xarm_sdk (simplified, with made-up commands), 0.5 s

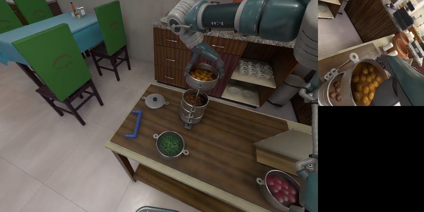R 596 -111 286, -13 -1 -99, 16 -99 -1, 96, tips 15 -16 120, 22 116 117, 4 115 121, -12 112 119, -28 108 100. Base. Head 7 49. Camera 133 7 601, 65 8 -75, 12 -99 0
arm.set_servo_cartesian([595.7, -110.7, 285.8, -179.4, 7.6, 9.4])
arm.set_gripper_position(850)
arm.move_thumb(15.0, -16.2, 120.4)
arm.move_index(21.8, 116.0, 117.0)
arm.move_middle(4.0, 114.9, 121.0)
arm.move_ring(-12.4, 111.8, 119.1)
arm.move_little(-28.2, 107.7, 99.6)
base.move(0.0, 0.0, 0.0)
head.move(6.8, 48.7)

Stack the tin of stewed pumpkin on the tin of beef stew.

arm.set_servo_cartesian([595.8, -110.0, 265.7, -179.3, 7.1, 9.4])
arm.move_thumb(12.0, 11.9, 124.4)
arm.move_index(20.2, 96.5, 123.0)
arm.move_middle(4.8, 96.4, 124.0)
arm.move_ring(-11.4, 101.8, 122.0)
base.move(-0.2, 0.0, 0.0)
